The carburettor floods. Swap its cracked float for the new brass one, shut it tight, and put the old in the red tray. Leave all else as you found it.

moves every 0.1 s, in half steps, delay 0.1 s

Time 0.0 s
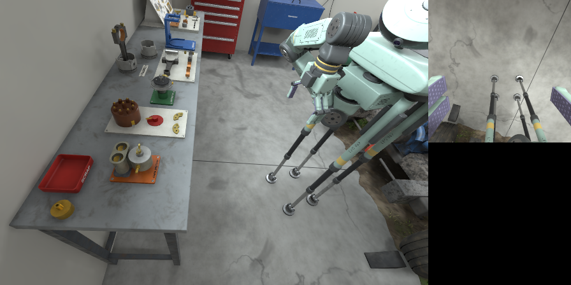C550 R583598376500600500468500595120e592581455

hold
R500494500
R500482500e500482500
R500464500e500464500
R500454500e500456500
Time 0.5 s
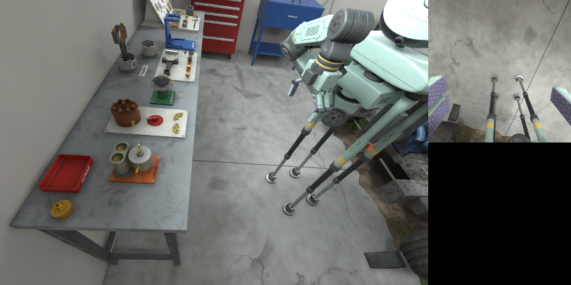C550 R583595376500600500468500595120e592579455

R500450500e500454498
R500452500e500454498
R500464500e500460502
R500478500e499470504
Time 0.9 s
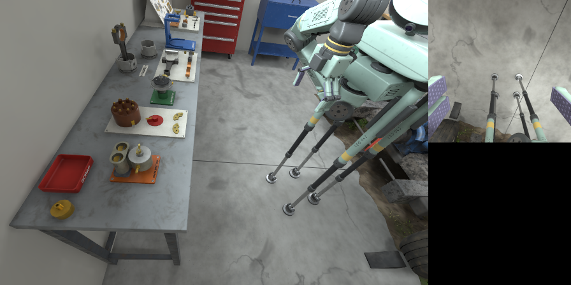C550 R583585376500600500468500595120e592569454

hold
hold
hold
hold
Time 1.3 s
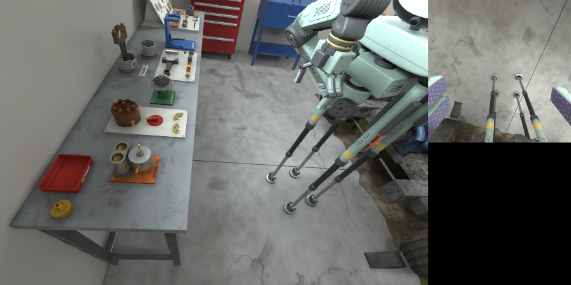C550 R583583376500600500468500595120e592566455

hold
B502500500
B507502499
B516504499
B525506498
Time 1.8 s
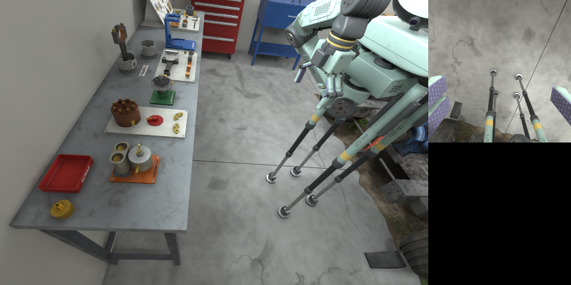C550 R582583376500600499468500595120e591566454

B533508497
B539510497
B546511496
B551512496
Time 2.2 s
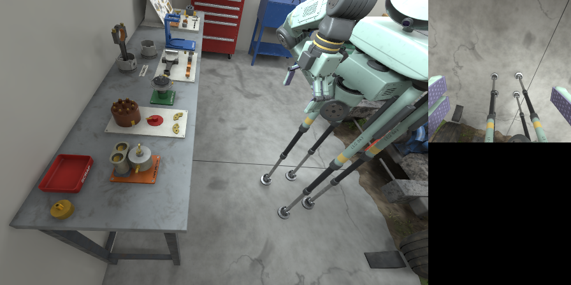C550 R570583369500600499469501595120e579566448

B556514496
B560515495
B564516494
B568516494
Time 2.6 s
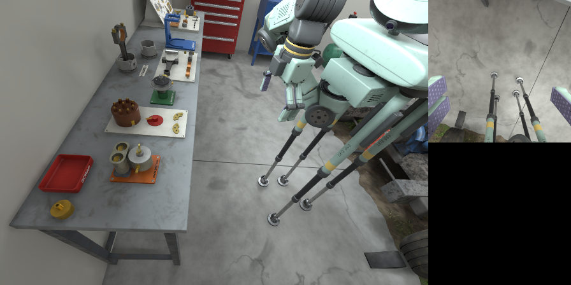C550 R548583358500600500470500595120e558566436

B568516495
B569517495
B568517494
B565516494
